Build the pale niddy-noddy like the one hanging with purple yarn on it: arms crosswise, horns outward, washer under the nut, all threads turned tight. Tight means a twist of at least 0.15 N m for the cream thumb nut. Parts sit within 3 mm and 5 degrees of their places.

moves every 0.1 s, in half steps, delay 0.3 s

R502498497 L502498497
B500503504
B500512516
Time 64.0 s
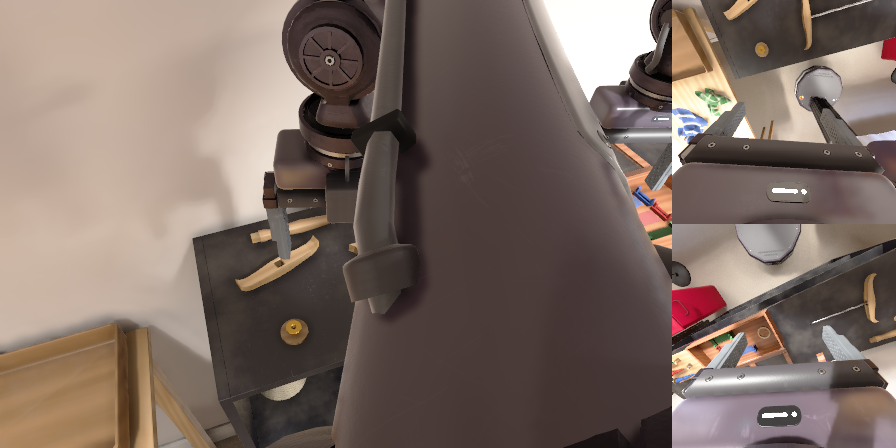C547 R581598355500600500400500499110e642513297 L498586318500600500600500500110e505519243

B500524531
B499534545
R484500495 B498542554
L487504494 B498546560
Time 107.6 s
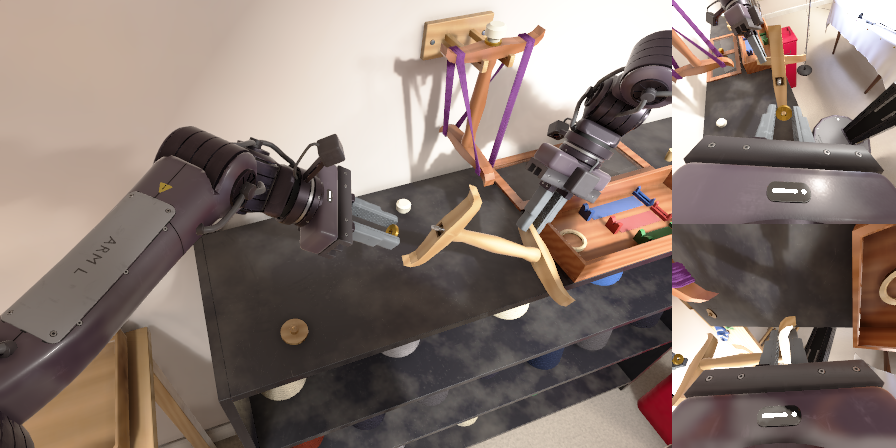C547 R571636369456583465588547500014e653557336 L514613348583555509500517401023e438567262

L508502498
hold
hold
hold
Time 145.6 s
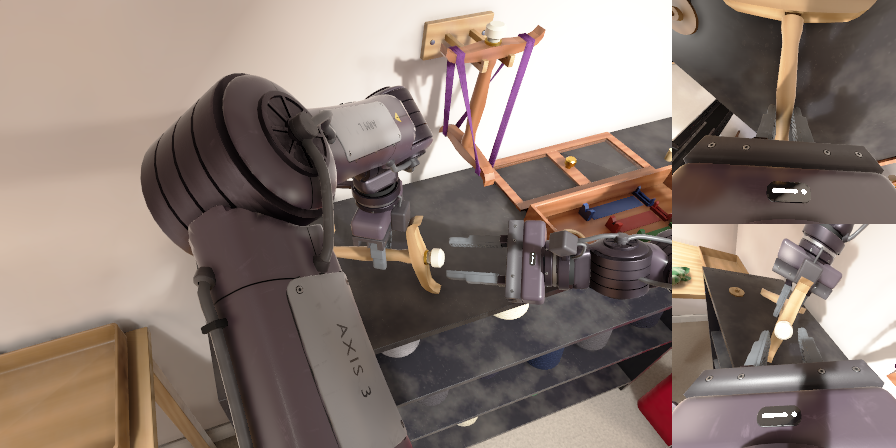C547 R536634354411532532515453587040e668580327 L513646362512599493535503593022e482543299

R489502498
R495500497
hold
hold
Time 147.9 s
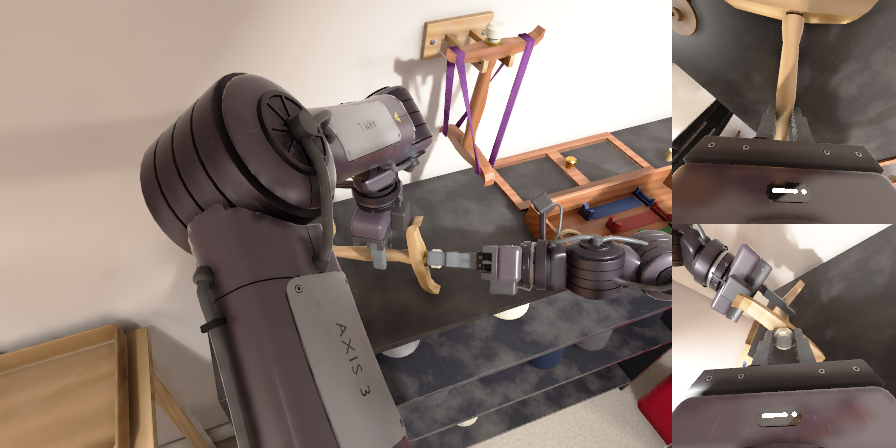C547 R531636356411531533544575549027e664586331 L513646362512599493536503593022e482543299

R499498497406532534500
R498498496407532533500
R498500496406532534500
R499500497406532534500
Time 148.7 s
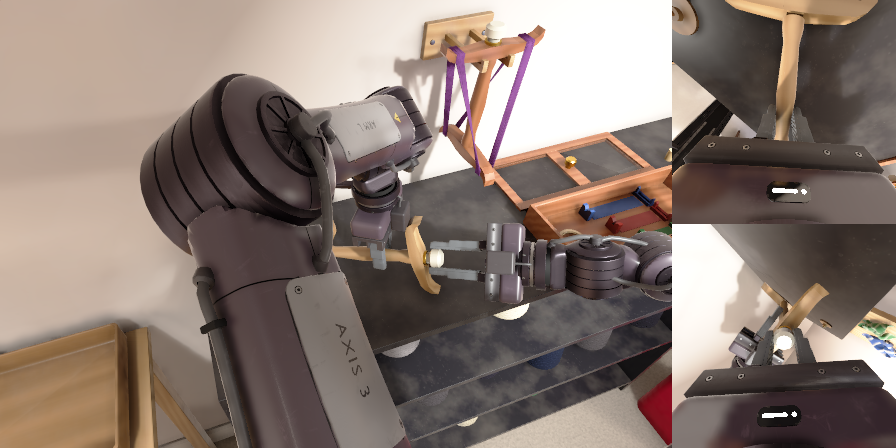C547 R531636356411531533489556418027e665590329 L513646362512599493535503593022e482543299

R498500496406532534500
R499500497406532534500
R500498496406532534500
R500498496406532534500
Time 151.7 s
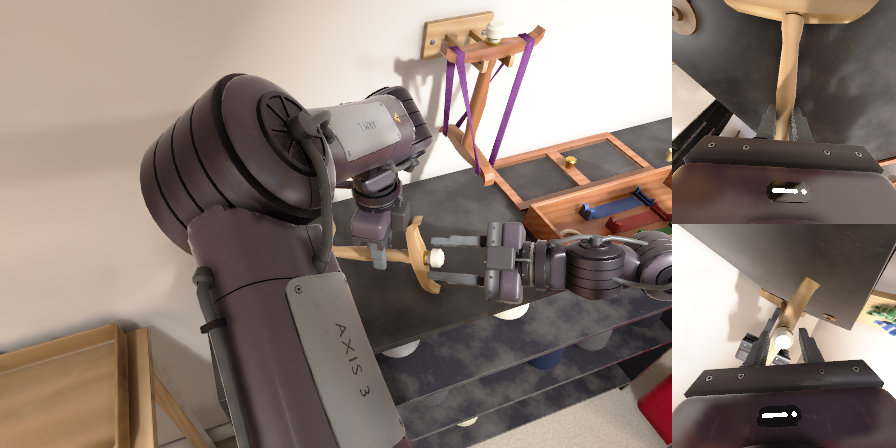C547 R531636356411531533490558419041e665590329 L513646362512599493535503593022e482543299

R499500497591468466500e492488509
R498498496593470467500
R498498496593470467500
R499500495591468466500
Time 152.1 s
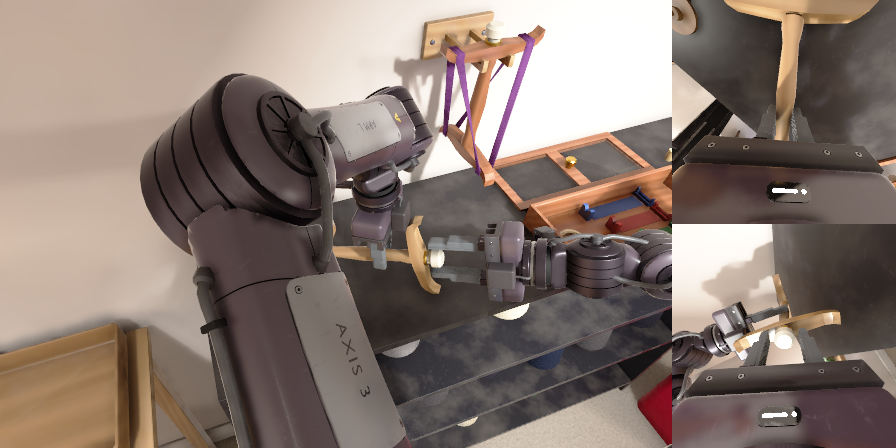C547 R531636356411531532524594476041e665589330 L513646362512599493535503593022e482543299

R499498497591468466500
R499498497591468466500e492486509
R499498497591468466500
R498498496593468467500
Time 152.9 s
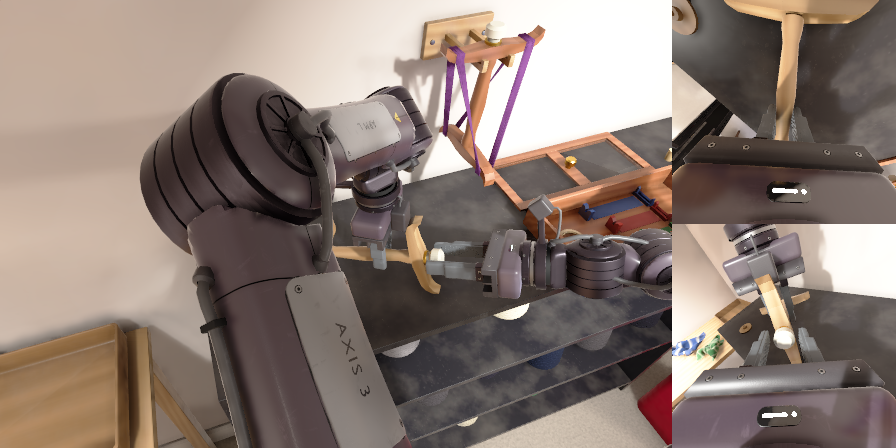C547 R531636356411531533539515591041e663584332 L513646362512599493535503593022e482543299

R500500496557480479460
R499498495528490489460
R498498496510496495500
hold
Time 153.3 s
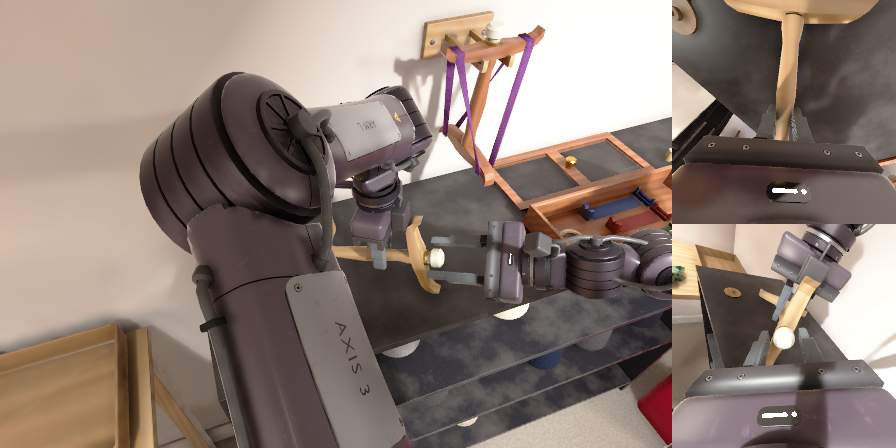C547 R531636356411531533512446583041e662582333 L513646362512599493535503593022e482543299

R499498497502500501469
hold
hold
hold
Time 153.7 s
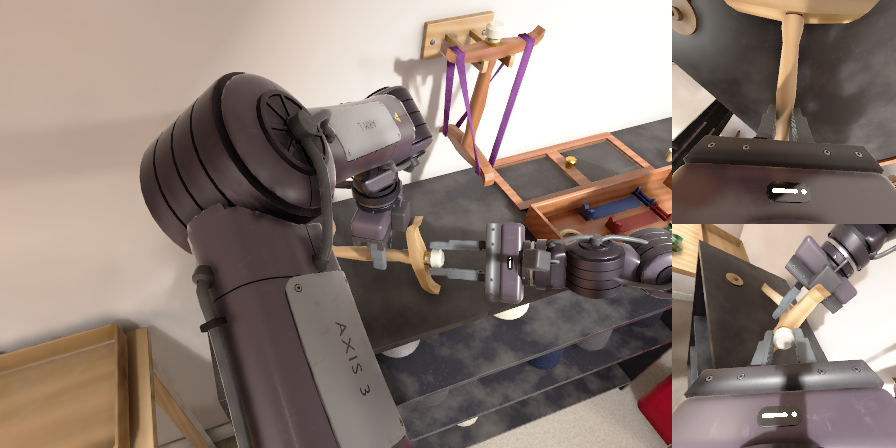C547 R531636356411532533505435576028e662582333 L513646362512599493535503593022e482543299

R499498497461514514500
R499498497421528529500
R499498497409532534500e500506500
R499498497407532533500
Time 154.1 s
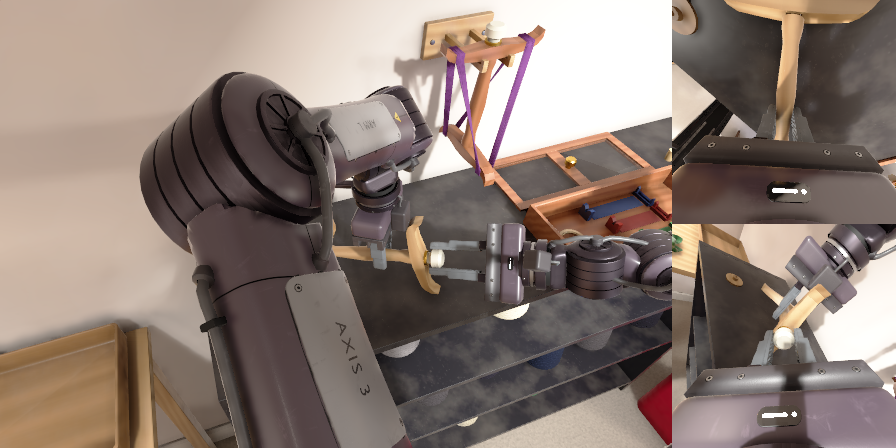C547 R531636356411531533505435576027e662582333 L514646362512599493535503593022e482543299

R499498497407532533500
R499500497412532533500
R499500497433524525500
R500498496456516515500
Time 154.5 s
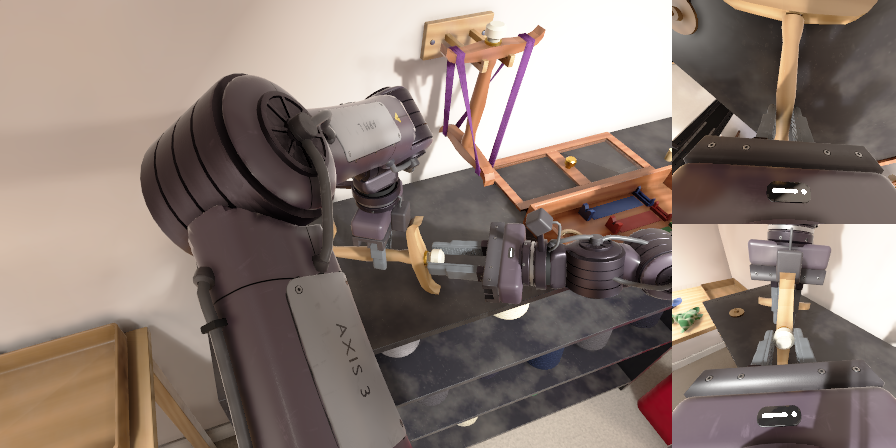C547 R531636356411531532533497594027e663583332 L514646362512599493536503593022e482543299

R499498497468512511500
R498500496470512510500
R499500497470510510500
R499500497470510510500
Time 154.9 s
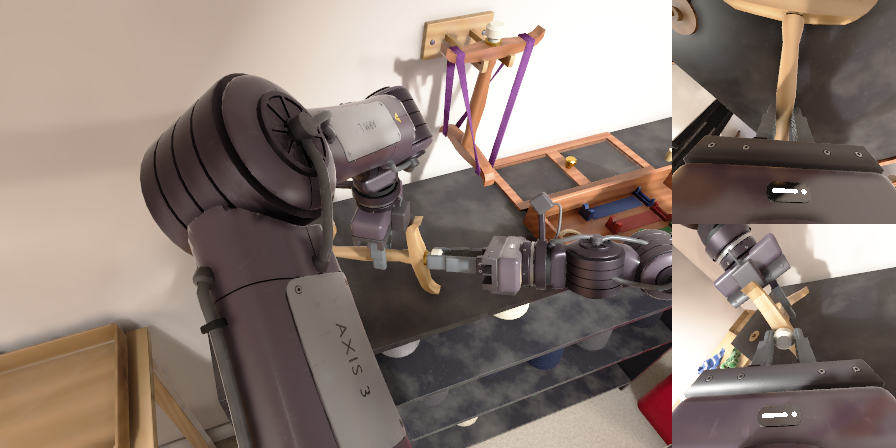C547 R531636356411531532544550575027e664586331 L514646362512599493536503593022e482543299

R500498496470512510500
R500498496470512510500e495498504
R499498497470510510500
R498500496470510510500
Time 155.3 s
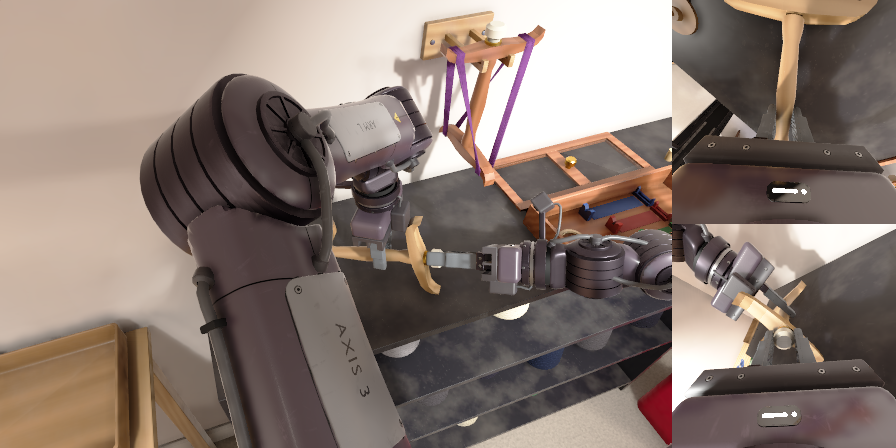C547 R531636356411531532544569557027e664587331 L513646362512599493535503593022e482543299

R499500497469510512500
R499500497465512511500
R500498496444520519500
R500498496420528528500
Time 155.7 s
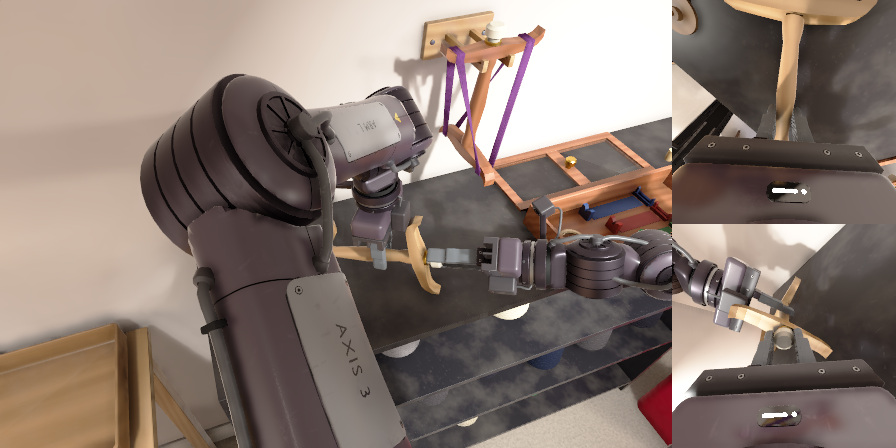C547 R531636356411531533542584536027e664587331 L513646362512599493536503593022e482544299

R499498495410532532500
R498500496413530531500e496504502
R499500497433522525500
R499500497456514515500
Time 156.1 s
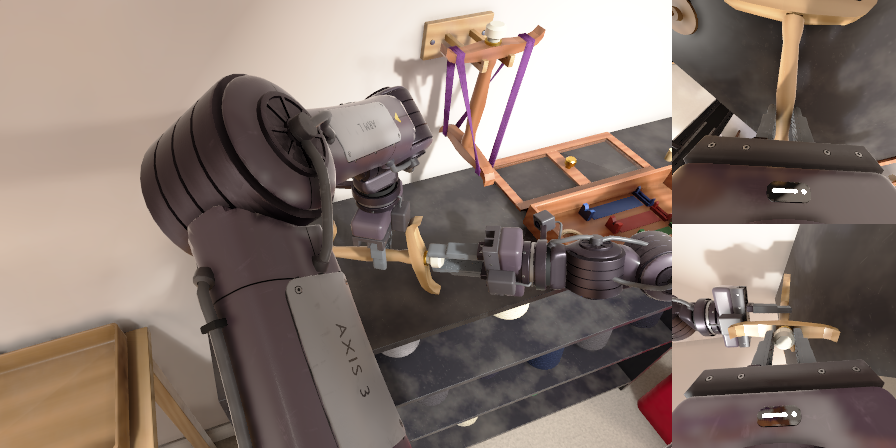C547 R531636356411531533529595491027e665589330 L514646362512599493536503593022e482544299

R500498496466510510500
R500498496469510509500
R499498495470510510500
R498500496467512512500
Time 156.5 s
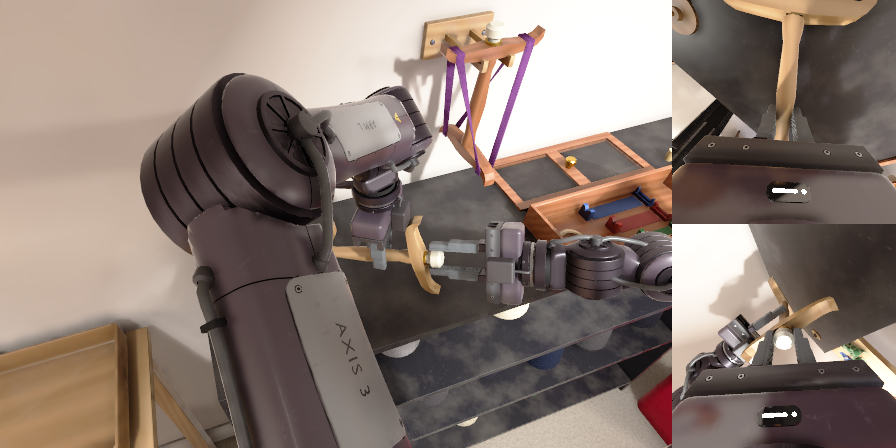C547 R531636356411531533506581441027e665589329 L513646362512599493535503594022e482543299

R498500496443520521500
R499500497425526527500
R500498496437522522500
R500498496457514516500
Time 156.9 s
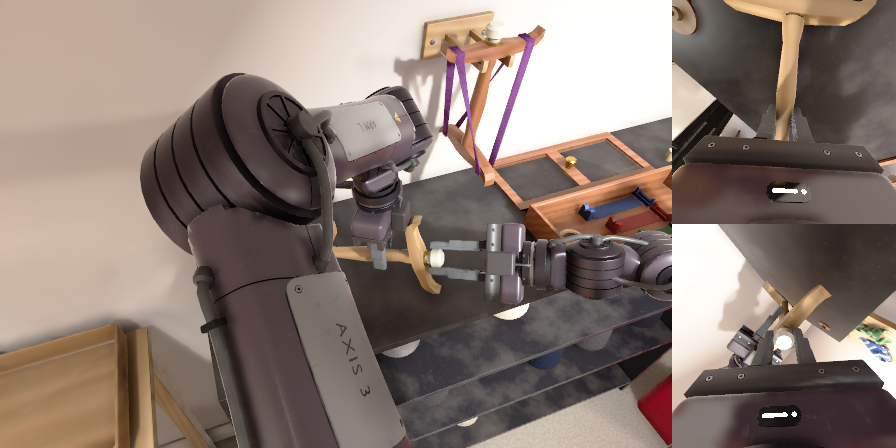C547 R531636356411531533494564423027e665590329 L513646362512599493536503593022e482543299

R499498497467510512500e495498504
R498498496469510512500
R498498496470510510500
R499498495465510511500
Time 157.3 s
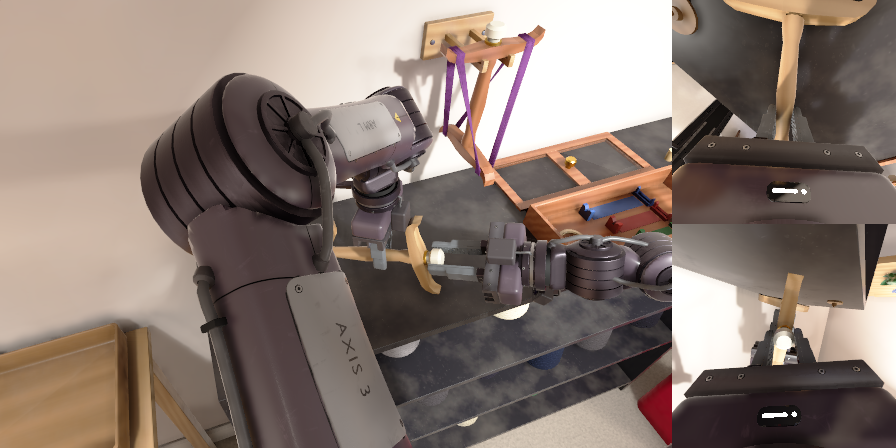C547 R531636356411531533472521406027e666592328 L514646362512599493535503593022e482543299

R500498496443518521500
R500498496424526529500
R499500497436522524500
R499498497458514514500
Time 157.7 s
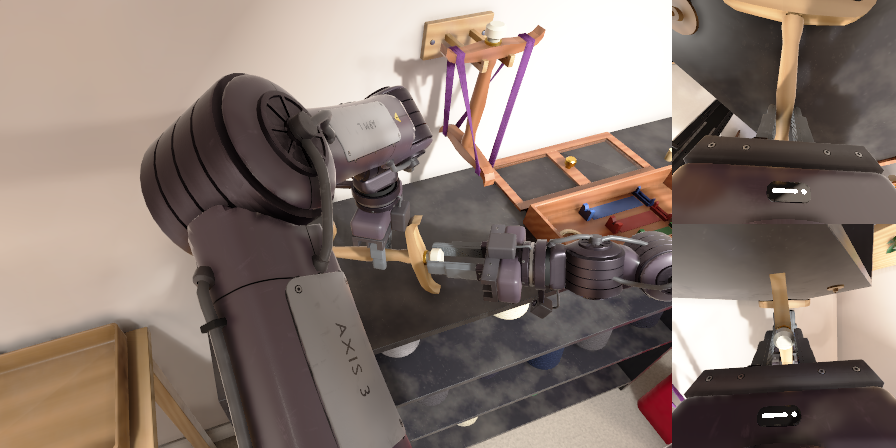C547 R531636356411531533464495407027e666592328 L513646362512599493535503594022e482543299

R498498496468510511500
R498498496469510512500
R499500497469510512500e498498503
R500498496469510512500
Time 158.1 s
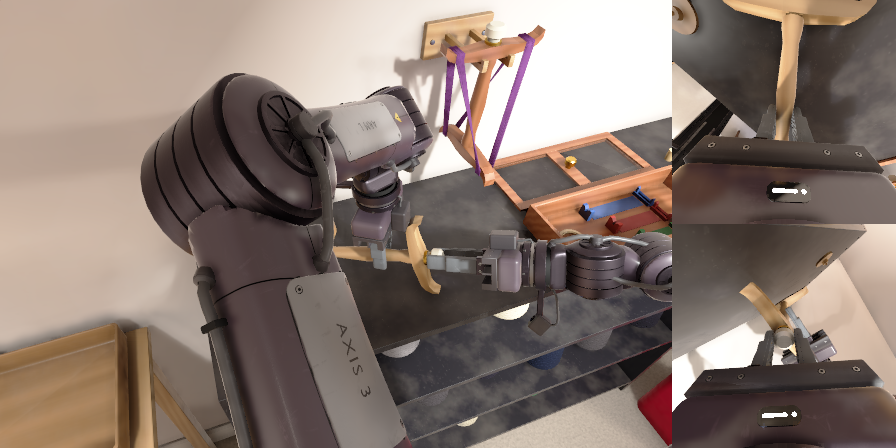C547 R531636356411531533455449427027e666593327 L514646362512599493535503594022e482543299

R499498497470510510500
R498498496512496496500
hold
hold
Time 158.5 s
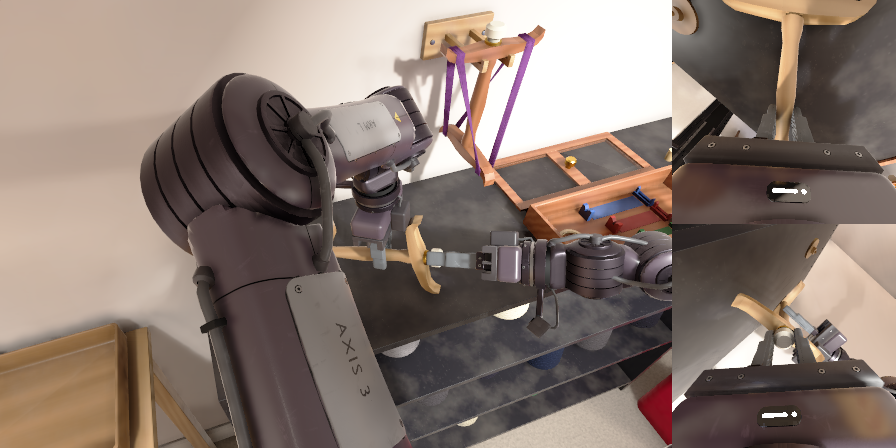C547 R531636356411531533455429445027e666593327 L513646362512599493535503594022e482543299

R499498497
hold
R499498497485504505500
R499498497458514514500
R499500497442522523500
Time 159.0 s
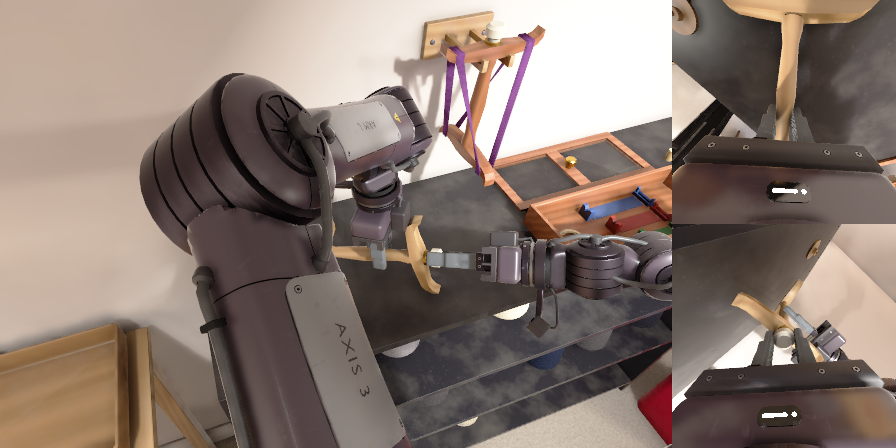C547 R531636356411531533455433441027e666594327 L513646362512599493535503594022e482543299

R498500496436524524500
R499498497434522523500
R499498497434522523500
R499500497445520520514e496502502
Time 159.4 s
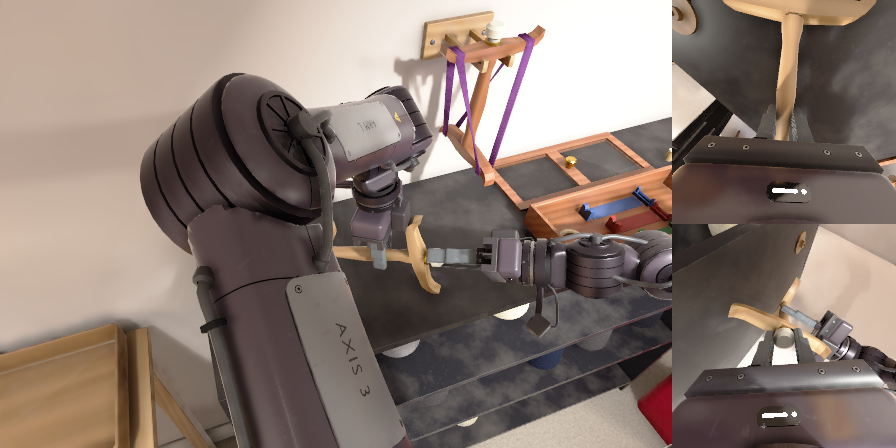C547 R531636356411531533458416466027e666594327 L513646362512599493536503593022e482543299

R498500496467512512500
R499498497485506505500
hold
hold
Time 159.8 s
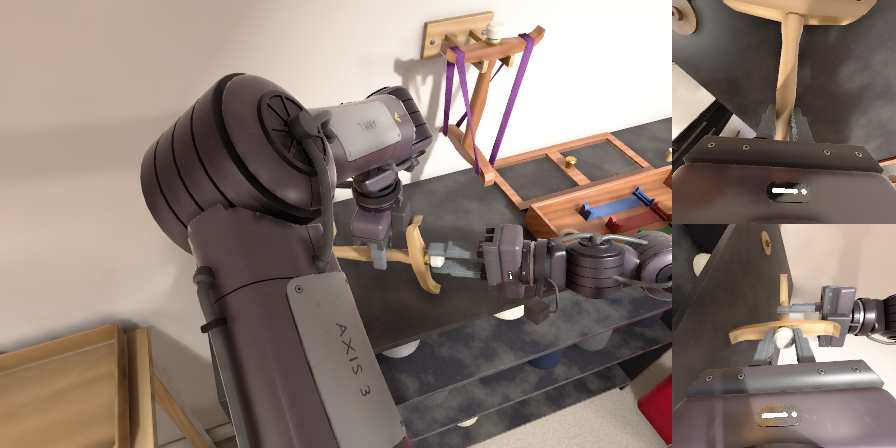C547 R531636356411531533472405515027e667595326 L513646362512599493535503593022e482543299

hold
hold
hold
R498500496539486486500
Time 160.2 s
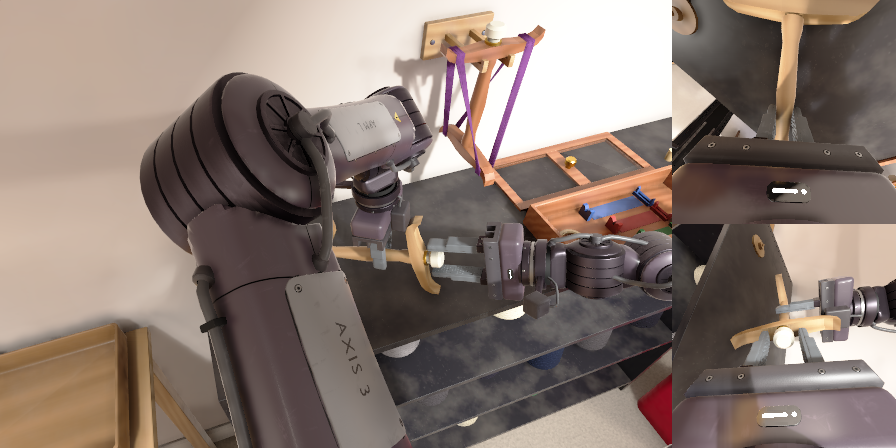C547 R531636356411531533475406522041e667595326 L513646362512599493535503593022e482543299

R498500496578472472500
R499498497593468467500
R499498497594468466500
R499498497594468466500e494488510
R498498496591468466500
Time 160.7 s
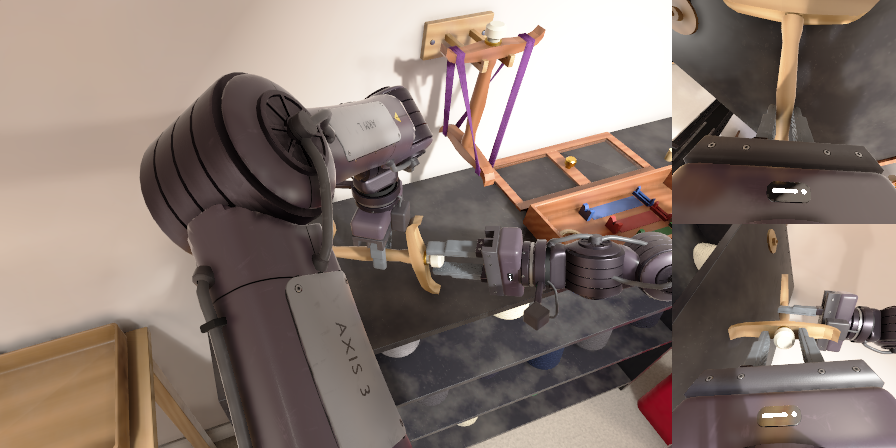C547 R531636356411531533465407491041e667595326 L513646362512599493535503593022e482543299

R498498496591468466500
R500500496594468466500
R500500496594468466500
R499498497593468467500
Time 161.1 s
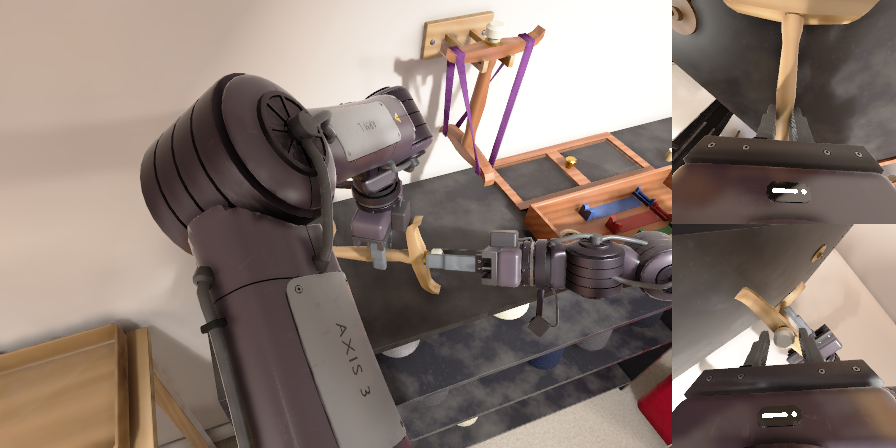C547 R531636356411531533455448427041e666593327 L513646362512599493535503593022e482543299

R498498496593468467500e494488510
R499500497594468466500
R498498499594468466500
R499500497591468466500
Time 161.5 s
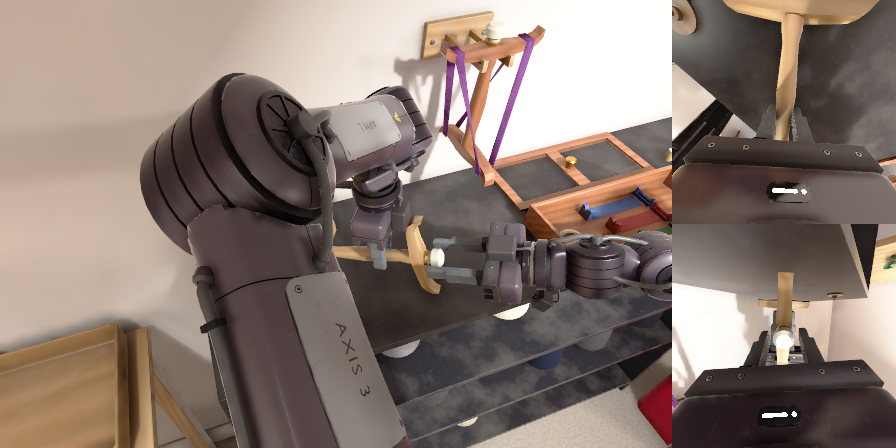C547 R531636356411531533473520406041e666592328 L513646362512599493535503593022e482543299

R499498497593468467500
R500498496594468466500
R499498495594468466500e491486511
R498498496593468467500
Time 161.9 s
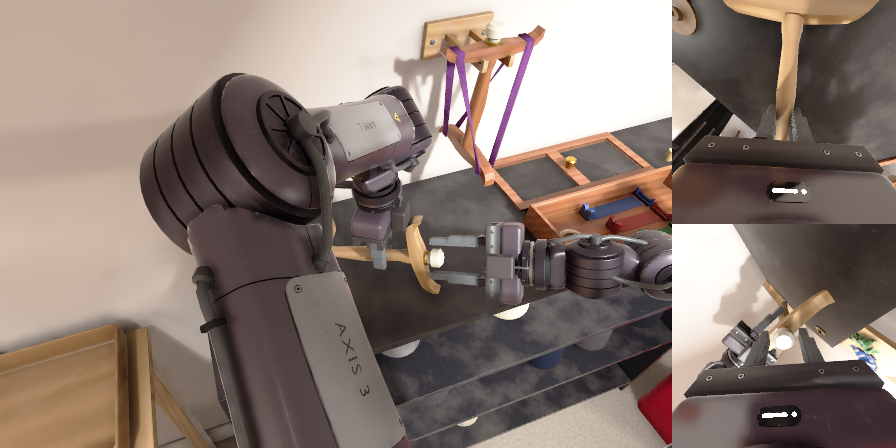C547 R531636356411531532506580440041e665590329 L513646362512599493535503593022e482543299

R497498498593468467500
R499500497593468467500
R499498497593468467500
R500498496594468466500
